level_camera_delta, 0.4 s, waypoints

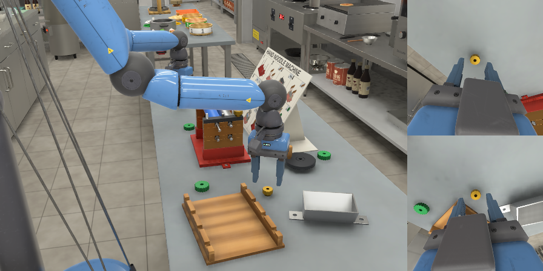R 144 548 905, 0 100 0, 94 0 -33, 50. L -109 549 1552, -1 100 0, 82 0 -57, 50. Base. Camera 600, -2 42 91, 100 4 0

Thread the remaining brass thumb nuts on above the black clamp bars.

R501531501500499500500 L500532500 B500500500
